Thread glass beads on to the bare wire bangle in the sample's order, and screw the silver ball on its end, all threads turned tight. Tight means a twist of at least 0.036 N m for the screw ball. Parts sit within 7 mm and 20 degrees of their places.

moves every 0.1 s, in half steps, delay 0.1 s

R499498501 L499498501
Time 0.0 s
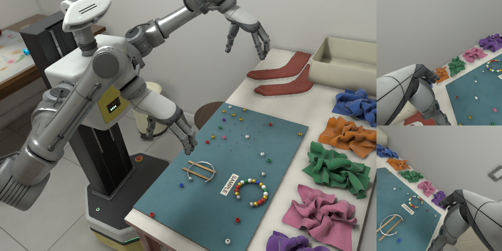C540 R475626390500600500589500454104t509490633i525612635m507613635r489613631e392618356 L535618476500600500411500546104t509510633i525388635m506387635r489387631e519599572

Li499500500m500502500
Li497500500m499521498r499511501
Li494500500m498547484r499545493
Li493500500m500558458r500563468
Lm501541454r501553444
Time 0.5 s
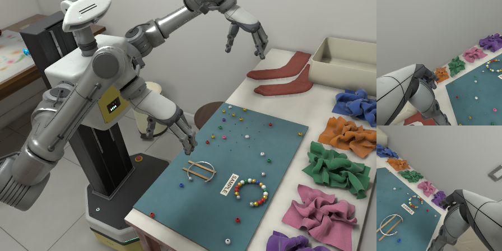C540 R475626389500600500589500454104t509490633i525612635m507613635r489613631e392618356 L535618476500600500411500546082t509510633i519388634m505436617r487433622e519599571

Lm502517468r502524450
Lm501504487
Lm500501493
Lm500500495r500500498
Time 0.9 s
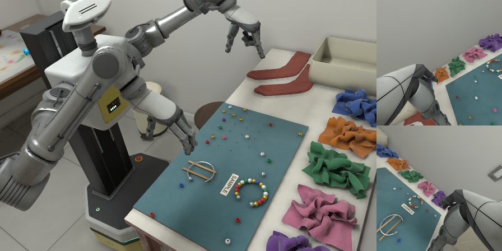C540 R475626389500600500589500454104t509490633i525612635m507613635r489613631e392618356 L535618476500600500411500546073t509510633i517389635m507453584r489457572e519599571

Ri499500500m500498500
Ri497500500m499479498r500489501
Ri494500500m498453484r499455493
Ri493500499m500442458r499437468
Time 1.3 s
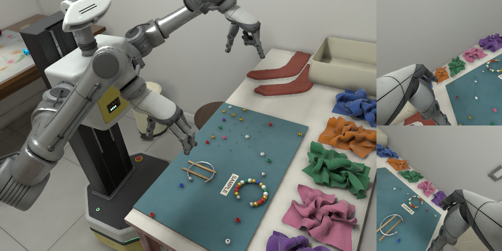C540 R475626389500600500589500454094t509490633i522612635m505588632r488595632e392618356 L535618476500600500411500546073t509510633i517389635m507453580r489457572e519599571

Rm501459454r500447443
Rm502483468r500476450
Rm501496487r501495477
Rm500499493r502500493
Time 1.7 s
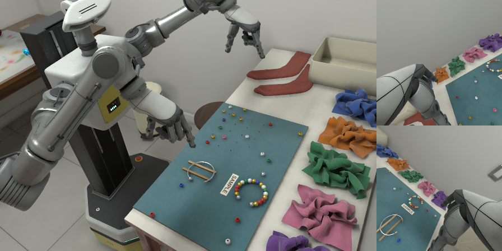C540 R475626389500600500589500454073t509490633i517612634m507547585r488543574e392618356 L535618476500600500411500546073t509510633i517389635m507453580r489457572e519599571

Rm500500495r501501497
hold
R498500507501500499500
R498502513506500500500
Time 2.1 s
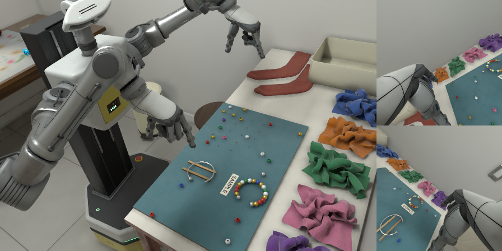C540 R475626390500600500589500454073t509490633i517612634m507547580r489544572e392618356 L535618476500600500411500546073t509510633i517389635m507453580r489457572e519599571

R499504520513500499500e500502500
R500506530520498498500e494500500
R498506540526498498500e489504497
R496506549533500497500e490504498
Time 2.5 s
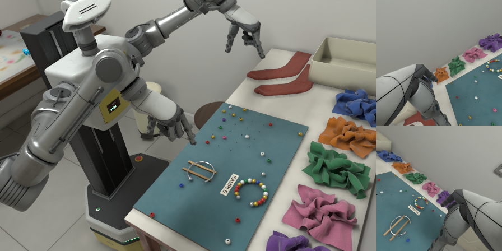C540 R475628396501599513589505455073t509490633i517612634m507547580r489544572e391618356 L535618476500600500411500546073t509510633i517389635m507453580r489457572e519599571

R496506558543502499500e487504498
R494502565550504501500e483506496
R492494572559508503500e485506498
R491484576568512506500e480508496
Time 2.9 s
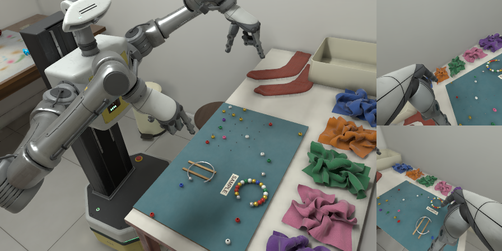C540 R475628410502589546588521457073t509490633i517612634m507547580r489544572e387619355 L535618476500600500411500546073t509510633i517389635m507453580r489457572e519599571

R491472576576516509500e478510496
R492460572584522515500e476508497
R497444562592528521500e473508497
R505428547598534527500e472504499
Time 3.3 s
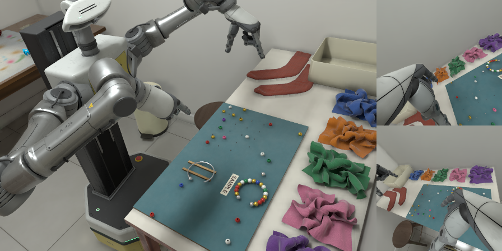C540 R474619427505549587578553466073t509490633i517612634m507547580r489544572e382620355 L535618476500600500411500546073t509510633i517389635m507453580r489457572e519599572

R516418523605540535500e472508499
R531414496611544542500e469508498
R542426475610544541500e469512498
R539470481587536524500e466516498
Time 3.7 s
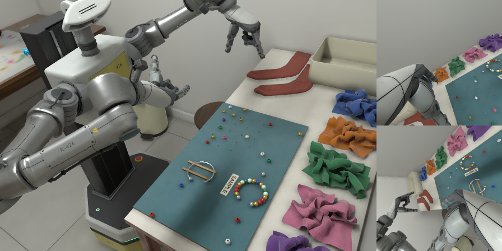C540 R481599428530481594552585500073t509490633i517612634m507547580r489544572e375620355 L535618476500600500411500546073t509510633i517389635m507453580r489457572e519599572

R531518496561530504500e465524497
R527554497543534496500e466528498
R537540475544546504500e475522499
R560474432564558514500e500510500
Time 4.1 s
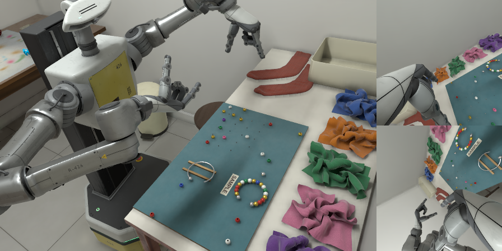C540 R489604424552451570553583519073t509490633i517612634m507547580r489544572e368624355 L535618476500600500411500546073t509510633i517389635m507453580r489457572e519599572

R576424393584564524500
R574426373593566529500
R557458370595564533500e531500499
R538494379593562537500e533506497
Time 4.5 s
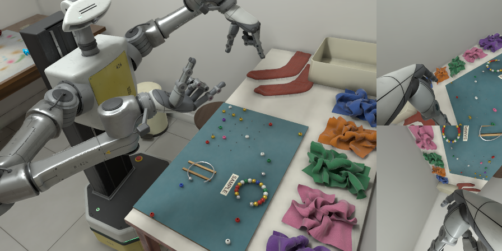C540 R505591396580440502553572545073t509490633i517612634m507547580r489544572e372623354 L535618476500600500411500546073t509510633i517389635m507453580r489457572e519599571

R522530393589558541500e531500499 L497498503
R504554412583558546500e531496499
R489568432581554548500e533494500
R479566447590546543500e523492501
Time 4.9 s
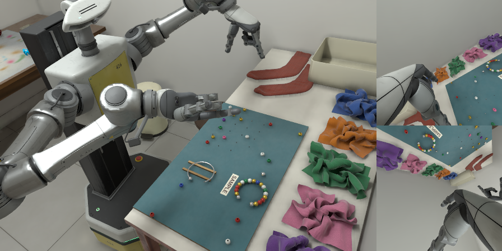C540 R507603374581484444554555564073t509490633i517612634m507547580r489544572e377622354 L535618476500600500411500546073t509510633i517389635m507453580r489457572e519599572

R474550456603542533500e515490502
R465550461606540531500e501492501
R451568464598540533500e487496501
R438584464585540537500e473500500
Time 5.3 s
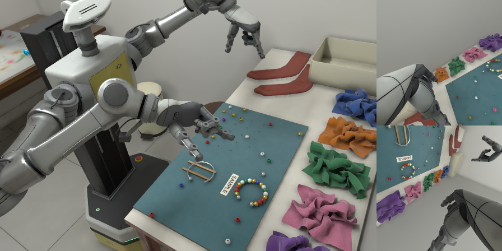C540 R499618364559548435566517573073t509490633i517612634m507547580r489544572e376621355 L535618476500600500411500546073t509510633i517389635m507453580r489457572e519599572

R432582473576538536500e470504500
R433570485569534534500
R435556497563530534500
R439542507555528531500
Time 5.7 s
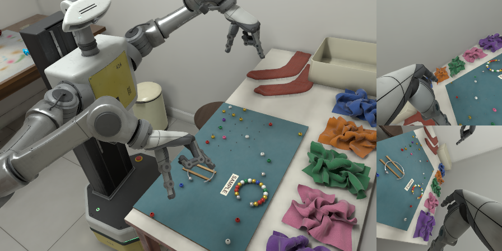C540 R484636361528587460581501558073t509490633i517612634m507547580r489544572e369620355 L534618476500600500411500546073t509510633i517389635m507453580r489457572e519599572

R446530512550524528500
R451522515543520523500
R460514515537518520500e492508500
R467510514529514517500e499510499
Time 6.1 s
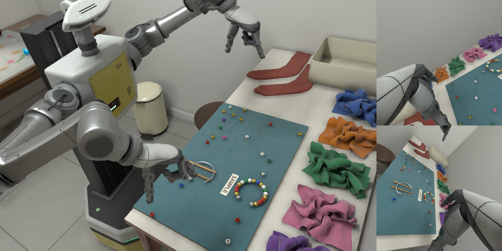C540 R472642365508599488590498544073t509490633i517612634m507547580r489544572e364619356 L534618476500600500411500546073t509510633i517389635m507453580r489457572e519599572

R475506512522510512500e497504500
R483500510515506511500
R488498508508504506500
hold
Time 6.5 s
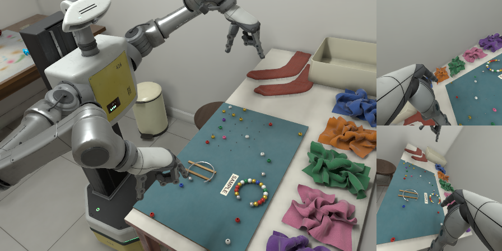C540 R468643367500600500592500539073t509490633i517612634m507547580r489544572e363619356 L534618476500600500411500546073t509510633i517389635m507453580r489457572e519599572

hold
R500498503500500500500
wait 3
R497496503
R497494506
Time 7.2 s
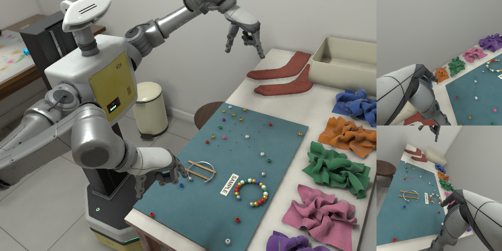C540 R468643367500600500592500539073t509490633i517612634m507547580r489544572e363619356 L534618476500600500411500546073t509510633i517389635m507453580r489457572e519599572

hold
hold
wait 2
L496500496
L488504478498498504500
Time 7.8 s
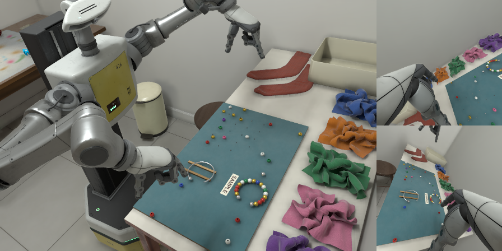C540 R468643367500600500592500539073t509490633i517612634m507547580r489544572e363619356 L534618475500600500411500546073t509510633i517389635m507453580r489457572e519599571

L477508451498494510500e504488451
L463514423498492513500e501476426
L445518401499488514500e496470401
L432526386502484514500e489466381
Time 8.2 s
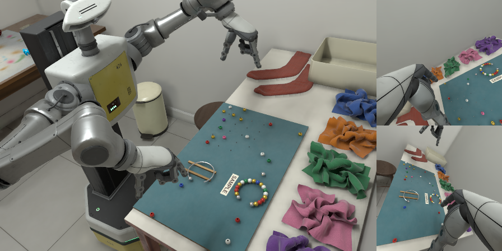C540 R468643367500600500592500539073t509490633i517612634m507547580r489544572e363619356 L527621460491600499409492541073t509510633i517389635m507453580r489457572e519595557

L418532377504480513500e475462366
L408538375504476510500e459456356
L401544379505472506500e443458354
L401548388506468500500e429460354
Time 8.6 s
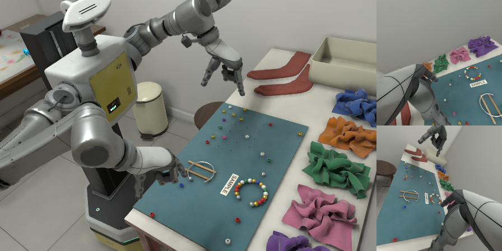C540 R468643367500600500592500539073t509490633i517612634m507547580r489544572e363619356 L508629434483599502404483524073t509510633i517389635m507453580r489457572e511585527

L404550401506466495500e417468362
L412550415503466489500e408472375
L424548431502468485500e406480391
L437540446499472482500e412486409
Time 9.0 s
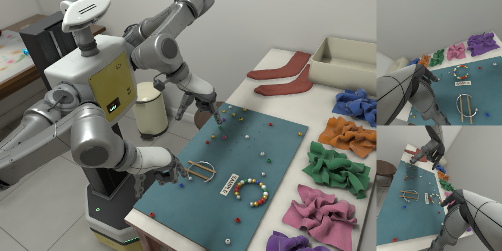C540 R468643367500600500592500539073t509490633i517612634m507547580r489544572e363619356 L490640415489599502401490499073t509510633i517389635m507453580r489457572e492579501

L451532461498476483500e424494428
L465526473496482487500e439498447
R500498503 L478516485498490491500e461502466
L489506494499496496500e480504481
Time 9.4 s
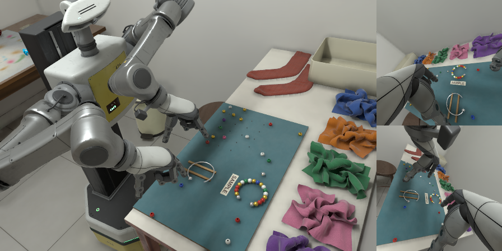C540 R468643367500600500592500539073t509490633i517612634m507547580r489544572e363619356 L482646408499600501401499486073t509510633i517389635m507453580r489457572e479578490

L497500500499498499500
hold
hold
hold
hold
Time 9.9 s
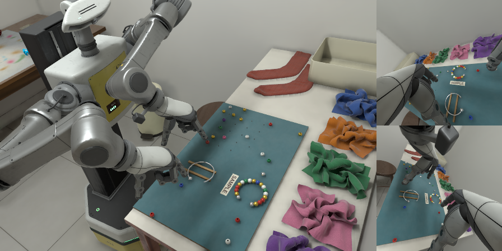C540 R468643367500600500592500539073t509490633i517612634m507547580r489544572e363619356 L482646407500600500401500485073t509510633i517389635m507453580r489457572e478578489

hold
L498496507
hold
hold
hold
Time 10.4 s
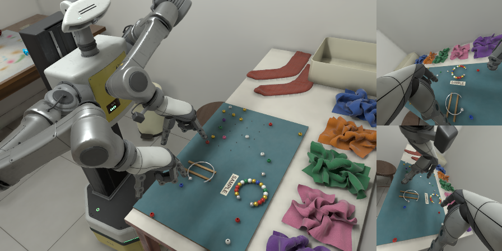C540 R468643367500600500592500539073t509490633i517612634m507547580r489544572e363619356 L482646408500600500401500485073t509510633i517389635m507453580r489457572e478577490

hold
R500500503t501505501i500491502 L500506503t501495501i500503501
R498502504t501508501i499488502 L500516503t501492501i499507501
R498506504t502511500i500486501 L500524503t502489500i500510500
R499506501t502510500i500489499 L500528503t502490500i500510500
R499506501t502510499i500490495 L498532504t502490500i500509500
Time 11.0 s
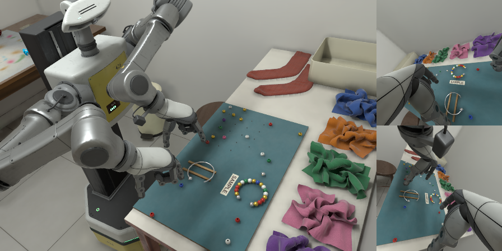C540 R468644367500600500592500539056t510500634i516598636m507547580r489544572e362619356 L482650408500600500401500485058t510500634i516399636m507453580r489457572e479579489

R500508503t502509496i500491492 L498536504t502490500i500509500
R498510504t502510493i500491490 L498540504t502490500i500510500
R500512503t502510490i500491493 L499544501t502490500i500509499
R500514503t502510492i500490496 L499546501t502490500i500510499
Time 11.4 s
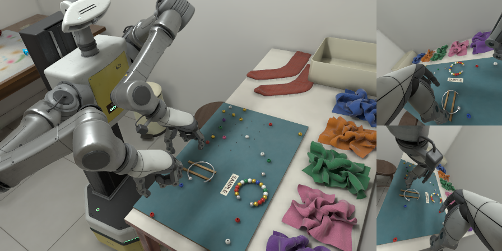C540 R468646367500600500592500539036t513513629i517584626m507547580r489544572e362620356 L482658408500600500401500485039t512488634i517411636m507453580r489457572e481583487

R500516503t502510495i501490499 L500546503t502491500i500510500
R497520503t501508499i501490500 L500546503t501492500i499511500e501522486
R497522503t501505500i501495500 L498544504t501493500i500511500
R499522501t501504500i501496500 L497538503t501493500i500510500
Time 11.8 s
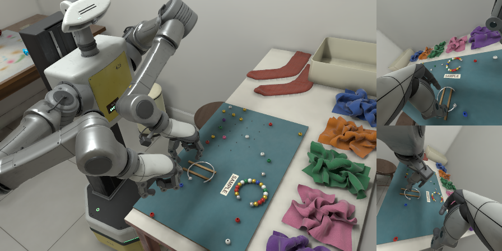C540 R468650367500600500592500539019t515524622i518572624m507547580r489544572e361621356 L482668408500600500401500485022t514477634i516424635m507453580r489457572e481588485

R500522503 L500536503t501491500i500505500
R500524503t501504500i500498500 L500532503t500501500i500501500
R500524503t501505500 L498528504t501491498i502511497m500500499r500499498
R498520504t500503499i500496499 L498524504t500501500i500501500m500499500r500499500
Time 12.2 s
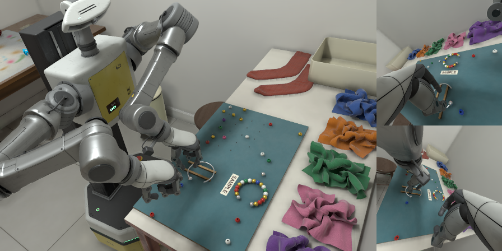C540 R468656367500600500592500539013t516529622i518570624m507547580r489544572e360622356 L482676408500600500401500485013t515471634i517430635m507453580r489457572e482591483

R498518504t500508497i501490496m500500497r500500497 L500520503t500497501
R500514503t500502500i500498500m500501500r500499500 L500516503t500492498i500506498m500500499r500500499
R499510501t500500501i500503501m500500501r500500501 L500510503t502476492i504523491m500500496r500500497
R499506501i499506502 L499504501t500499500i500499500m500501500r500501500
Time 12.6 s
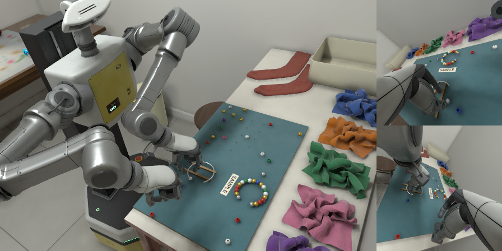C540 R468660367500600500592500539006t517534621i519565623m507547579r489543570e359623356 L482680408500600500401500485002t516463633i517438633m507453579r489456571e483594482

L499500501t498509503i498489504m500500502
Lt498510503m500500502r500500502
Lm500500501
L500500503
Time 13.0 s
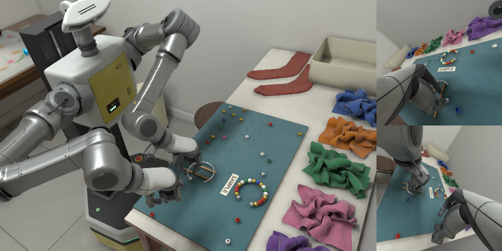C540 R468660367500600500592500539009t517532622i518569624m507547580r489544572e359623356 L482681408500600500401500485007t516466634i517433636m507453580r489457571e483594482

L498512504499498499500
L496526504
L496532504500498500500
L498530504
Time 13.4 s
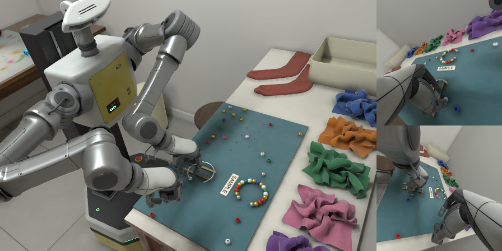C540 R468660367500600500592500539009t517532622i518570624m507547580r489544572e359623356 L481685408500600500401500484008t516467634i517433636m507453580r489456571e483597481

L500516503
L500504503
hold
hold
L500500503
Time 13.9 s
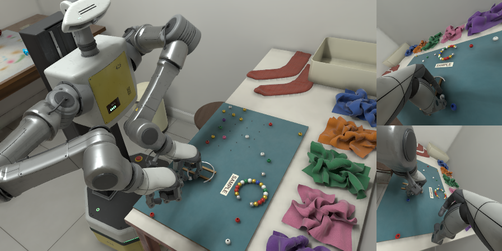C540 R468660367500600500592500539009t517532622i518570624m507547580r489544572e359623356 L481688408500600500401500483008t516467634i517433636m507453580r489456571e483598480

L499502501
L499504501
L500506503
L500506503
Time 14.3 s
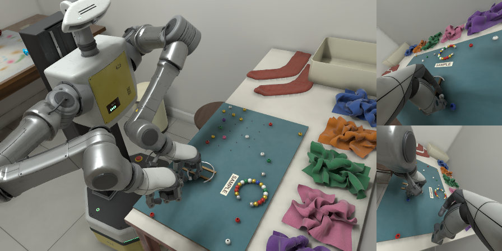C540 R468660367500600500592500539009t517532622i518570624m507547580r489544572e359623356 L482689408500600500401500483008t516467634i517433636m507453580r489456571e483599480

L500508503
L500498503i499498500
hold
hold
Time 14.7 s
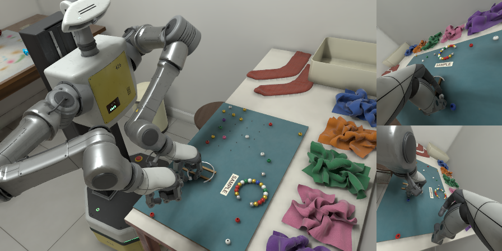C540 R468661367500600500592500539009t517532622i518570624m507547580r489544572e359623356 L482689408500600500401500483009t516467634i516432635m507453580r489456571e483599480

Li500499500
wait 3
L497498503t500496500i500503500
Lt501495500i500504500
Lt501495500i501505500
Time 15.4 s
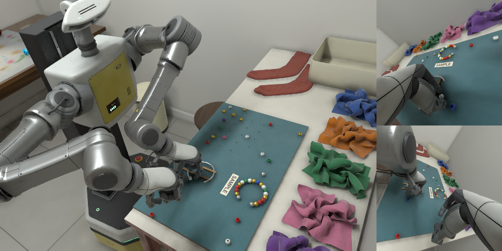C540 R468660367500600500592500539009t517532622i518570624m507547580r489544572e359623356 L481689408500600500401500483007t516466634i517433635m507453580r489456571e483599480

Lt501496500i501505500
Lt500500499i500502500
Lt501494498i501507498m500500499r500500499
Lt501487496i502513495m500500496r500500497
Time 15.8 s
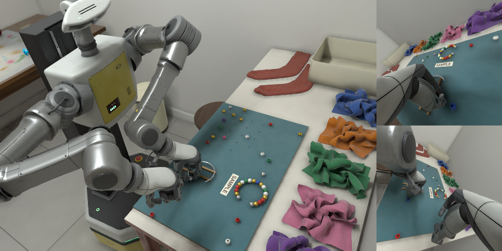C540 R468660367500600500592500539009t517532622i518570624m507547580r489544572e359623356 L481689408500600500401500483003t516463634i517435636m507453580r489456571e483599480

Lt502483494i503517493
Lt502483494i503515494m500500496r500500497
Lt502483494i503515494m500500497r500500497
Lt501484495m500500497r500500497
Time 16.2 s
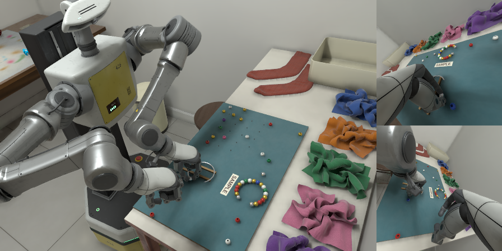C540 R468660367500600500592500539009t517532622i518570624m507547580r489544572e359623356 L481689408500600500401500483000t517462634i518437635m507453576r489456568e483599480

Lt502484495i502516494m500500497r500499497
Lt501484495m500500497r500499497
Lt502484494m500500497r500499497
Lt502484494m500500497r500499497
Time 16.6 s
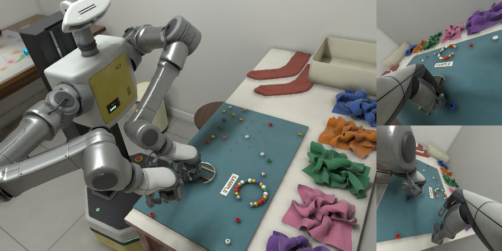C540 R468660367500600500592500539009t517532622i518570624m507547580r489544572e359623356 L481689408500600500401500483000t517462634i518437635m507453572r489455564e483599480

L500496503t502484494m500500497
L500490503t502484495m500499498r500499498
L500480503
L500468503
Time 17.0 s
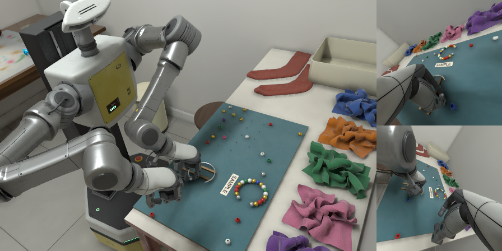C540 R468660367500600500592500539009t517532622i518570624m507547580r489544572e359623356 L481688408500600500401500483001t517461634i518437635m507452569r489454561e484598480

L503452506499498501500
L506440513497498503500
R506498519500498500500 L521440535490498507500
R518500541500494500500 L540448561483496510500
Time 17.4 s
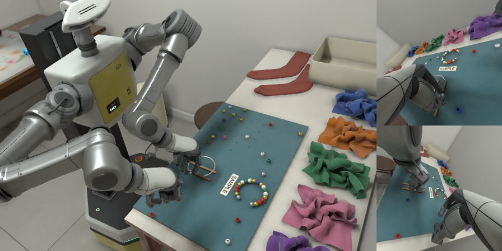C540 R468660367500600500592500539009t517532622i518570624m507547580r489544572e360624356 L482678410499600498402498483001t517461634i518437635m507452569r489454560e487591487

R531504567500490500500 L556462582477496516500e582464612
R540508585500488500500 L563478594473494521500e590478632
R545508597500486500500 L566486599472494523500
R546508601500484500500 L566488599472494523500
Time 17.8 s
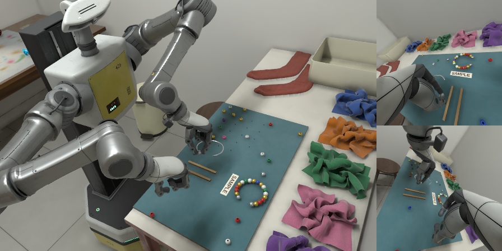C540 R475662381500600500589500546009t517532622i518570624m507547580r489544572e371629354 L494671426487597480403483481001t517461634i518437635m507452569r489454560e505586514

R547508603500484500500 L565488598472494520500
R547508603500484497500 L565490598472494520500e552526661
R549508604500484497500 L565490598471492521500e537530666
R549508604501484499500 L565490598472492523500
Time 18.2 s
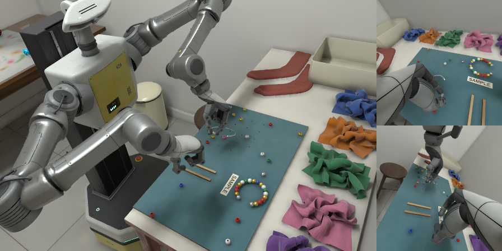C540 R485664402501600500583500556009t517532622i518570624m507547580r489544572e390636354 L507669445474588460408465482001t517461634i518437635m507452569r489454560e517591549

R549508604500484500500 L565488598472494520500
R547510603500484500500 L565490598472494520500
R546508604501484499500 L563490597471494521500e474536647
R546508604501484499500e596514537 L563490597471494521500
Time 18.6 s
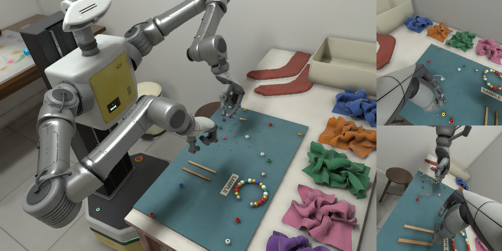C540 R496666424500600500576500565009t517532622i518570624m507547580r489544572e411640359 L521666464464573441416448487001t517461634i518437635m507452569r489454560e516599582

R546508601500484497500 L562490595471494521500
R548508600500484497500 L563492594472494520500
R549510601501484499500 L563492594472494520500
R549508601501484499500 L563490594472492520500
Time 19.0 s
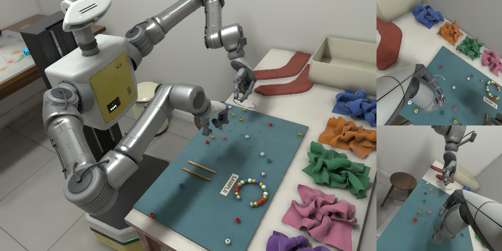C540 R507668446500600500568499574009t517532622i518570624m507547580r489544572e431642370 L534664484457552426425434496001t517461634i518437635m507452569r489454560e506605606

R546508601501484499500 L561490591472492520500
R545508600500486497500 L555492585474494519500
R546510599500486497500 L547494573477496516500
R546512599501484499500 L540494561482498513500
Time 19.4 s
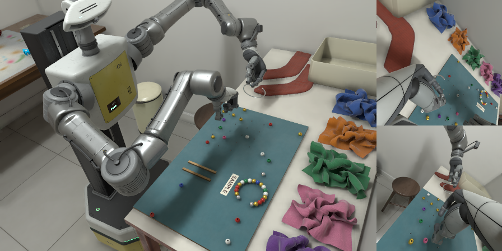C540 R517670467500600500559500581009t517532622i518570624m507547580r489544572e449643385 L547662502456530416436424507001t517461634i518437635m507452569r489454560e499609617

R542520588501486499500 L529494547485498511500t504484494m500499499r500499500
R535532574503488497500 L521494535488498508500
R522538548 L512496522
R509540522 L504496507499500501500
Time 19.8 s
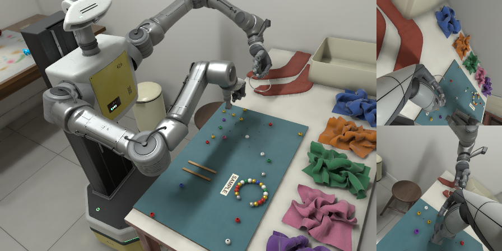C540 R526676485500600501550499586009t517532622i518570624m507547580r489544572e459646398 L554660512456518412441420514001t517461634i518437635m507451568r489453560e497611620

R500530503500500497500 Lt504484495
Lt504484495
Lt505484494
Lt505484494
